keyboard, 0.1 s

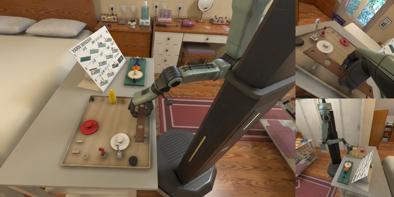R -5 571 461, 0 100 0, -100 0 2, 34, tips 20 29 148, 30 82 150, 8 82 149, -13 51 68. Base. Camera 630, 4 70 71, 100 -5 0

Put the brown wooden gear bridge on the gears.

> r5 x15
